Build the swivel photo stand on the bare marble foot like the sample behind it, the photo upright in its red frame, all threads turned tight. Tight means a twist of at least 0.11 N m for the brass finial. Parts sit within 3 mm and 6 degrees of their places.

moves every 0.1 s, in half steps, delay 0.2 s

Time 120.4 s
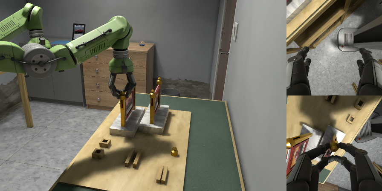C522 R481590478500600500402500482018t519484646i518517647m482505642r482495642e419545434 L391579513517595475417500444126t518574647i518426647m482426647r482574647e323548486

R513498494500608500500
R511496491500608500500
R510496487500608500500
R507496486500608500500e505502498
R504496485500608500500e499494494
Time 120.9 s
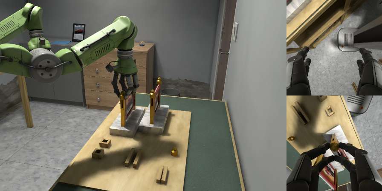C522 R485590477500600500424500565018t519484646i518517647m482505642r482495642e423550435 L391579513517595475417500444126t518574647i518426647m482426647r482574647e323548486

R502496484500608500500e497494493
R496498482500610500500e497500493
R495496483500610500500e495502493
R493496484500608500500e493500494
R489498485500608500500e490496491
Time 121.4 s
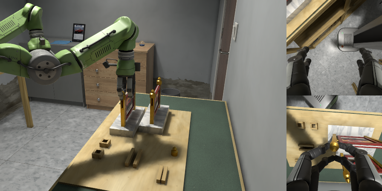C522 R486590472500600500523500597018t519484646i518517647m482505642r482495642e423550434 L391579513517595475417500444126t518574647i518426647m482426647r482574647e323547486

R486496489500608500500e488496492 Le500502500
R485496491500604500500
R487496495502584499500
R489498496502562499500t500520491i500470485m500482489r500518489
R494498496500532500500t500506498i500490497m500494498r500506498
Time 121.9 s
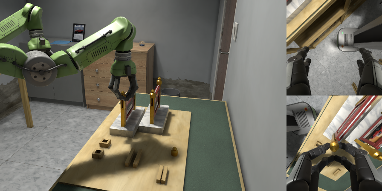C522 R483590469500600500593500537018t519484646i518517647m482505642r482495642e421551432 L391579513517595475417500444126t518574647i518426647m482426647r482574647e323548486

R497496499500504500500t500499500i500501500m500501500r500499500
R501496502500476500500t500499500i500501500m500501500r500499500
R505498502500452500500t500499500i500501500m500501500r500499500
R510498502500424500500t500498500i500501500m500502500r500498500
R511500506500402500500t500495499i500504499m500508501r500492501
